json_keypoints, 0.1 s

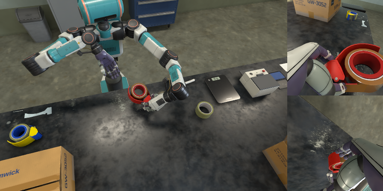R 457 -29 223, 92 16 -35, -39 40 -83, 93, tips 15 -8 122, 21 101 120, 4 103 123, -12 103 119, -28 100 99. L 589 155 98, -64 -30 -71, -54 83 13, 50, tips 15 -15 123, 21 -80 123, 4 -80 123, -13 -74 119, -28 -75 108. Camera 1098 -22 946, -54 16 -83, 26 97 2
{"right": {"points": [346.2, -48.1, 265.5, 478.7, -51.8, 270.2, 435.0, -6.3, 176.3], "thumb": [15.0, -7.6, 122.0], "index": [21.2, 101.5, 119.7], "middle": [4.0, 102.6, 122.5], "ring": [-12.3, 102.9, 119.5], "little": [-28.2, 99.8, 99.4]}, "left": {"points": [664.7, 190.6, 183.2, 569.5, 183.7, 102.5, 607.5, 125.4, 93.1], "thumb": [14.5, -14.6, 122.5], "index": [20.5, -79.6, 123.0], "middle": [3.8, -80.0, 123.1], "ring": [-13.2, -74.5, 119.4], "little": [-27.8, -75.5, 107.5]}}

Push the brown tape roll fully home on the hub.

{"right": {"points": [345.2, -57.2, 274.7, 477.2, -70.5, 273.9, 433.5, -18.4, 183.6], "thumb": [15.0, -7.2, 121.8], "index": [21.3, 101.6, 119.5], "middle": [4.1, 102.8, 122.5], "ring": [-12.3, 103.0, 119.4], "little": [-28.7, 100.4, 99.6]}, "left": {"points": [659.9, 175.8, 185.9, 580.1, 171.8, 92.2, 606.7, 123.6, 87.9], "thumb": [17.6, -52.5, 107.5], "index": [20.6, -56.2, 119.1], "middle": [5.1, -63.7, 119.1], "ring": [-13.2, -69.0, 118.7]}}
